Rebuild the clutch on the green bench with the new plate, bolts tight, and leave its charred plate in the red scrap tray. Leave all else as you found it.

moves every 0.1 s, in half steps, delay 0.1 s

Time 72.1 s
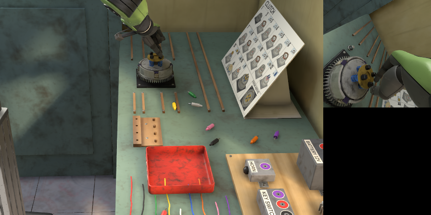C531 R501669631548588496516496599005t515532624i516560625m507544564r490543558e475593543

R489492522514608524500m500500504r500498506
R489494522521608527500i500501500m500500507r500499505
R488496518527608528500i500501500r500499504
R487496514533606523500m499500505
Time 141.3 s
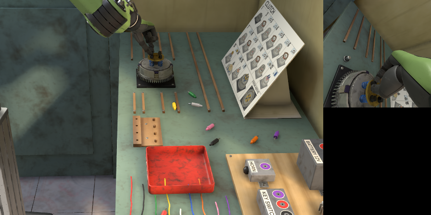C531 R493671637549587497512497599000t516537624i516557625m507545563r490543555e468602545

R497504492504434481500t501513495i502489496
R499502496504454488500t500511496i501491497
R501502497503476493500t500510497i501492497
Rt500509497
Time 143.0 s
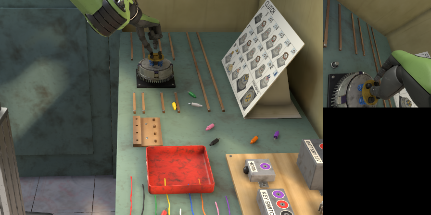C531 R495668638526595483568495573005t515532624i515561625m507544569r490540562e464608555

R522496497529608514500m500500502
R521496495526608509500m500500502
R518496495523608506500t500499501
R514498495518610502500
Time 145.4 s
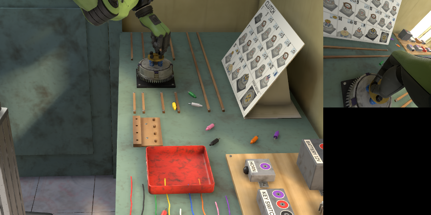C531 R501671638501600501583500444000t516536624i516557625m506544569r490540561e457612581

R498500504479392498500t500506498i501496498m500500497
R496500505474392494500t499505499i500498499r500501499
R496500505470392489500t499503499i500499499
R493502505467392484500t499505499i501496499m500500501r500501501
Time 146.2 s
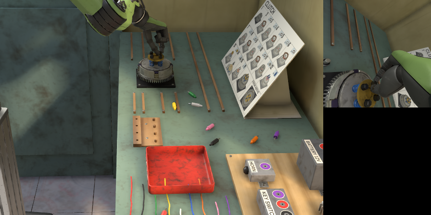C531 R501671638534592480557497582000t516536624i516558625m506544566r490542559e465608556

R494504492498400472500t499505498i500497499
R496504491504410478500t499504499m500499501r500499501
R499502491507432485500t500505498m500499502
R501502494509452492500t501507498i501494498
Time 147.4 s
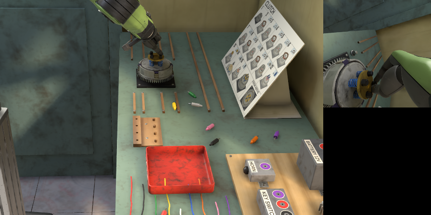C531 R501671637556579525468493594001t514536624i516558625m507545564r490543557e474594542

R500484507494544509500i500502500m500500501
R500480510494572516500t500499500
R500482510499594523500t501498500m500500501
R498488508505606528500m500501503r500499504
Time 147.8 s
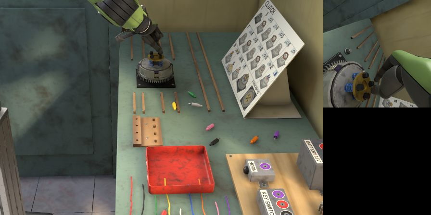C531 R501669638555583505498495600003t514534624i516560625m507544565r490542558e472597545

R499492506513608533500i499501500m500501504r500499506
R497494502524608532500t500499500m500500504r500499506
R498496497532608529500i500501500r500499504
R494496492535608522500m499500502
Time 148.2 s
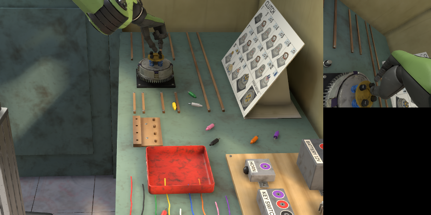C531 R499668638528594481568495573006t515532624i515561625m507545569r490541563e465608556

R492496491534608518500m499500502r500500502
R490498492531608513500m500500502
R491498494525608507500m500500502
R491498494518608505500m500500502
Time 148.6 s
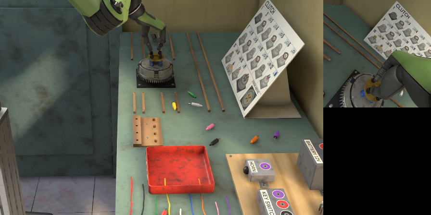C531 R496668637503600494600497503006t515532624i516562625m506544571r490540566e460612566

R491500497510610500500
R491504497507610495500
R492510498505606489500m500499501
R493516497507588483500
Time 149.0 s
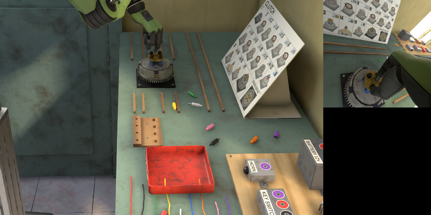C531 R494669637502600503566501425006t515532624i516562625m506544573r490540566e454613587

R495516496512564479500
R497510495509534484500
hold
hold
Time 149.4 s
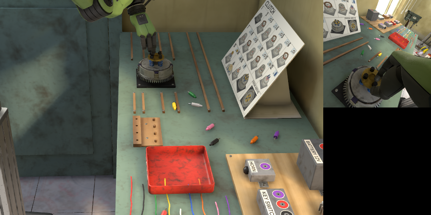C531 R493671637515599505533500406006t515532624i516562625m506543574r490540566e452613591

hold
Rt500503500i500497500
R502502499500498500500t500504499i500496499r500500499
R502500499496488505500t501515495i502486495m500500498r500500498
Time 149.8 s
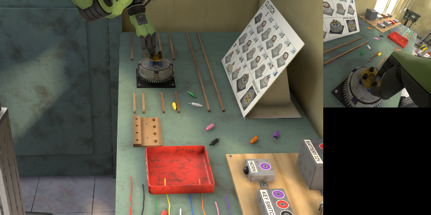C531 R493671637515599505532500405005t515532624i516561625m506543574r490540566e452613591

R503500501495476511500t500503499i500497499m500500501r500500499
R503500501491456516500t501511497i502490497m500500498r500500498
R504500499491434518500t502520492i503482492m500500497r500500497
R504500499493412515500t503525490i505477490
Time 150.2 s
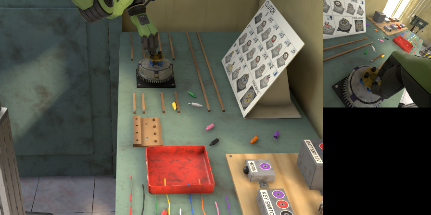C531 R494672637508600504548500412000t515536623i516558624m506543573r490540565e452613589

R504500499496400508500t502522491i504480491m500500497r500500497
R503498501497394502500t502521492i503482492m500500497r500500497
R501498502493392497500t502519493i503485494m500500497
R499498503487390495500t502516494i502488495m500500497r500501497
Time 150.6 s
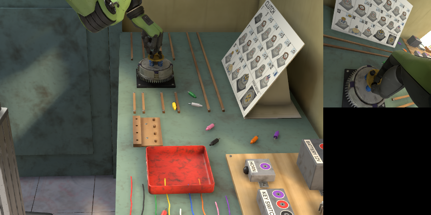C531 R494671637499600500596501471000t515536624i516556624m506544569r490540560e458614569

R498500504480392489500t502514495i502490496m500500497
R496500505474392487500t501512496i501492497m500500497r500501498
R493500505470392482500t500511496i501493497m500500497r500501498
R493502505468392476500t500510497m500501498
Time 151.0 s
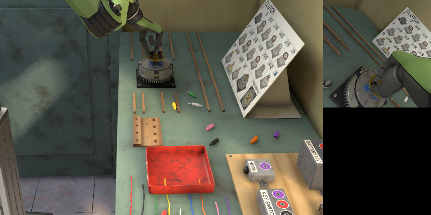C531 R494671637508599489593496537000t516536624i516556624m506544565r490541558e461611559

R492502503471394472500m500501498r500501499
R492504498477394467500t500513496i502489496
R492504496486394466500t500515495i502487496
R493504493496400469500i502487495r500501500
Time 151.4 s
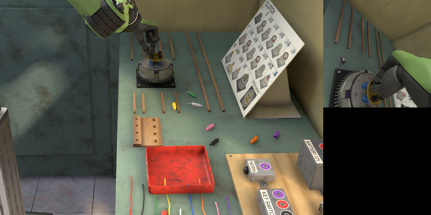C531 R494671637538591486540497591000t516536624i516557624m507545563r490543556e465607550

R495504493502412474500
R498504494504432481500t500512496i502489496
R498502494503454486500t501511496i502490497
R501502497503476493500i502491497
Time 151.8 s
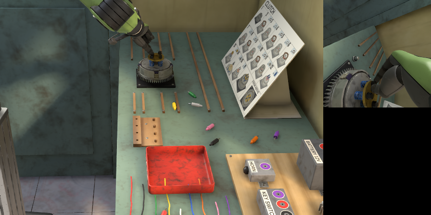C531 R493671637555582516478496598000t515536624i516557624m507545563r490543556e471598542

R500502500t500510497i501491497
Rt500509497i501492497
R500500500
Rt501507498i501494498
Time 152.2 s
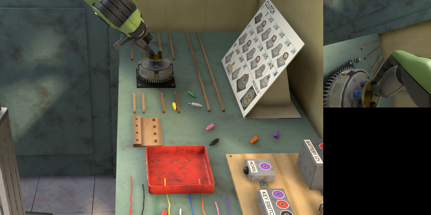C531 R493672637556580523468495595000t515536624i516557625m507545563r490543556e472596541

Rt500502499i500498499
R498498501498506501500t500499500i500501500
R499492503497522507500t500498500i500502500
R502484506497544514500
R503480508498572521500
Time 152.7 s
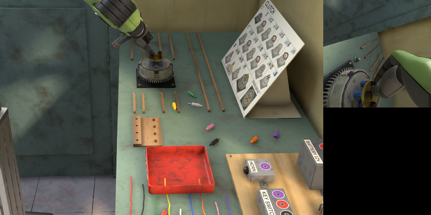C531 R493671637555582516478496597003t515534624i516559625m507545563r490543556e471597542

R503480505502594528500t500499500m500500502r500499501
R506486501508606533500t500499500i499502500r500498505
R508492497516608533500t500498501i499502501m500499507r500499505
R510496490521608530500m500499504r500499505
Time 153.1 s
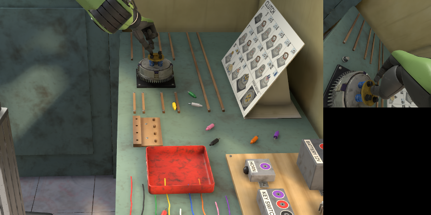C531 R493668637541591490535495594004t515533624i516560625m507545564r490542558e468603548

R511496485524608525500m500499507r500499505
R509496482527608518500m500500505
R508498480526608513500m499500505r500499503
R506498481525608507500
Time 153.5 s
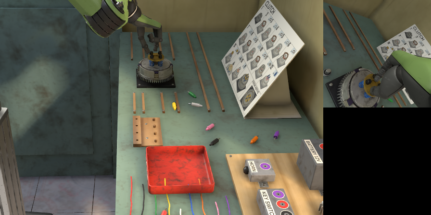C531 R494668634512598486591495541006t515532625i515562626m507543571r490541564e463610557

R504498481521610502500i500501500
R502496482521610495500m500500501
R501498484520608491500
R498506487523608484500
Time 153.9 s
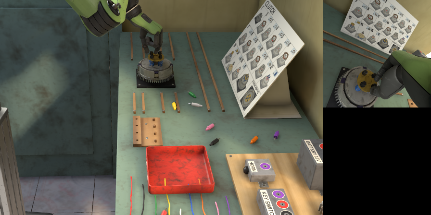C531 R494668631503600500589497456006t515532625i515562626m506543574r490540566e458614570

R496512491526604477500
R494516492526588475500
R495518493525564476500
R498512497516536484500
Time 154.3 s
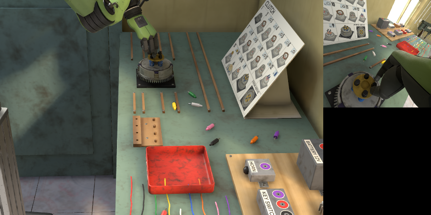C531 R494670630519598509546499411006t515532625i515562626m506543574r490540566e454615578

R499504498
hold
hold
Rt500503500i500496500
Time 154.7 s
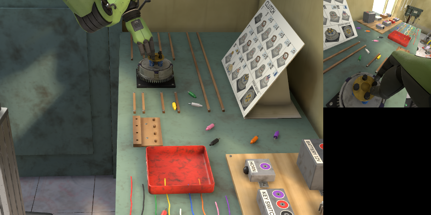C531 R494671629528595512532503405006t515532625i515562626m506543574r490540566e453616578

R503500501498496501500t501507498i501493498m500500499
R503500501495488506500t501515495i502486495m500500497r500500498
R504500499490476510500t500501500i500499500m500501500r500500501
R504498499483456517500t500501500i500498500m500500501r500500501
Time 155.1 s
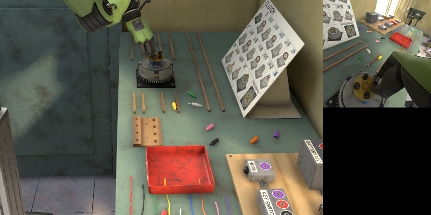C531 R494672629524596511537501407000t516536624i516558625m506544573r490540565e453616578

R506498501479434522500t500507498i501493498m500500499r500500499
R508498502477414523500t501514495i502486495m500500497r500500497
R507498503476400519500t501511496i502490496
R504498502476394514500t501509497i501493497m500500497r500500497
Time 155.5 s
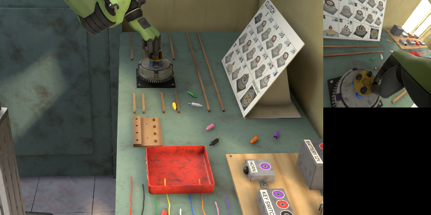C531 R495671629506600503578497437000t515536624i516556625m506544572r490540564e456615573

R502500503474392508500t501508498i501494498m500500497r500500497
R499500506475392503500m500500497
R496500505474392498500t500512497i501493498m500500497r500500497
R495500503475392493500t500511497m500500497
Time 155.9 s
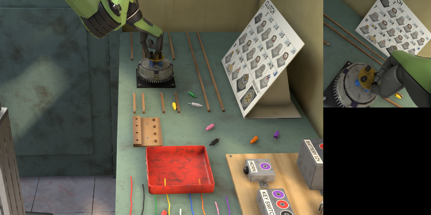C531 R495671630504599488600497509000t516535624i516557625m506544568r490540560e460612561

R495500503476392487500t500509497i501494498m500500497r500501497
R494502502479392483500t500506498i501496499m500500497
R493502500481392479500t499505498i500498499r500502499
R493502497487394477500t499504499i500499500m500500501r500501501
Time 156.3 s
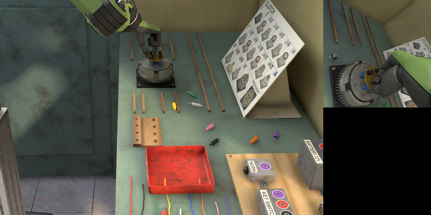C531 R494671630527595482564496576001t516535624i516557625m506544565r490541557e465606549

R494502495491394477500t499503499m500500503r500500502
R495504493494400477500t500505499i500497499r500499503
R495504493495412479500t500504499
R497502495499432484500i500497499
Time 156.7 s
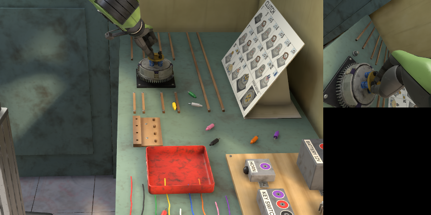C531 R494671630550587507490497599001t515535624i516558625m506544567r490541560e475591539

R499502496500452490500m500499501r500500501
R501500497501476494500
hold
Rm500500501
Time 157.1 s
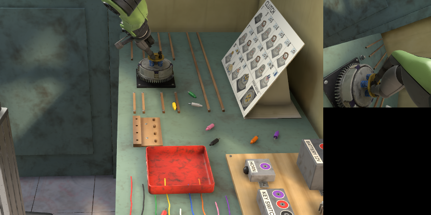C531 R494671630551584519468498595000t515535624i516558625m506543568r490541561e477587539

R500500500500500500500
hold
Rt500503499i500498499
R500500500500502500500t500501500i500499500
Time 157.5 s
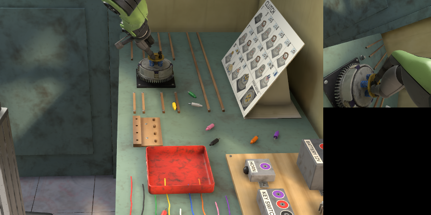C531 R494671630551584519468498595000t515535624i516558625m506544569r490541561e477587539

R498498501499506503500t500499500i500501500
R498492504500522507500t500498500i500502500
R501484504499544513500t500497500i500502500
R503482508503572518500t500498500
